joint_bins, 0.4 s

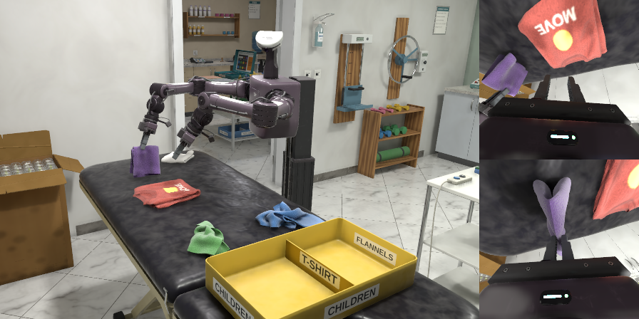R joints 92 23 -88 69 -67 -4 124, 668 -50 991, 35 26 -90, -23 95 19, 9. L joints 99 61 -93 120 -68 -18 134, 537 195 1019, 55 -13 -82, 22 98 -1, 34. Torso joints 722. Base. Camera 724 1973 1576, -24 -92 -31, -97 25 2

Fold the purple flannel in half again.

112 157 142 121 143 161 104 11 128 129 128 128 128 128 127 80 128 128 128 128
